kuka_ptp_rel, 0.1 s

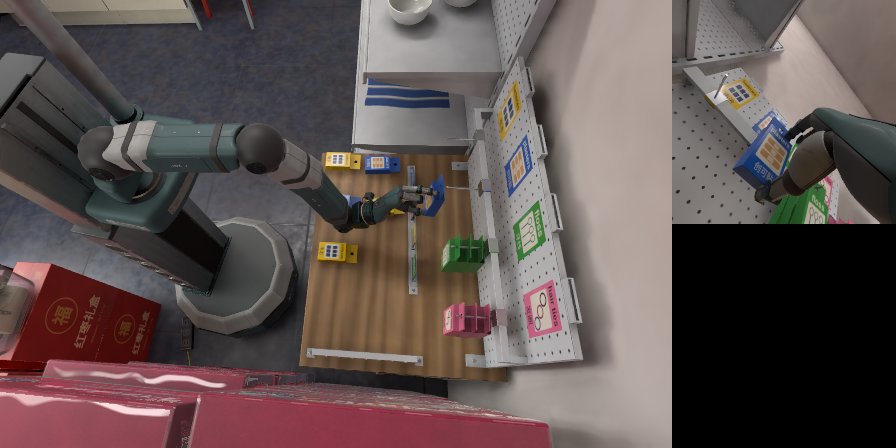R joints -9 80 81 -102 -7, 761 120 184, 99 8 -10, 9 11 99, 53, tips 16 -1 125, 15 90 126, 6 45 64. Torso joints 650. Base. Camera 679 -317 981, -16 38 -91, 97 22 -7

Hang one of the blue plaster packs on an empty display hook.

PTP_REL {A1 0.11, A2 1.18, A3 -2.25, A4 -0.09, A5 -0.14}
GRIP(38.2)
